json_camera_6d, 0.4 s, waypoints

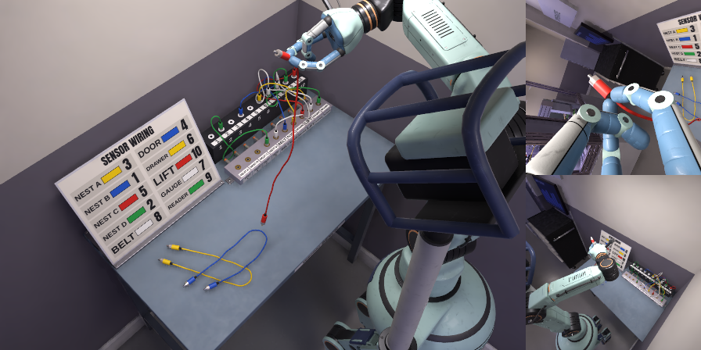R 57 -233 915, -87 49 0, 26 48 84, 14, tips 0 28 101, 8 1 142, -8 0 142. Base. Camera 1240, 0 -60 -80
{"arm": {"position": [0.057, -0.233, 0.915], "rotation": [-0.413, -0.729, 0.546, 0.265, 0.477, 0.838], "gripper": 0.014, "thumb": [0.000, 0.028, 0.101], "index": [0.008, 0.001, 0.142], "middle": [-0.008, 0.000, 0.142]}, "base": [0.000, 0.000, 0.000]}

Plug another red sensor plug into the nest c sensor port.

{"arm": {"position": [0.056, -0.231, 0.916], "rotation": [-0.414, -0.728, 0.546, 0.266, 0.477, 0.838], "gripper": 0.000, "thumb": [0.000, 0.028, 0.101], "index": [-0.003, 0.000, 0.137], "middle": [0.003, -0.002, 0.135]}, "base": [0.001, 0.000, 0.001]}
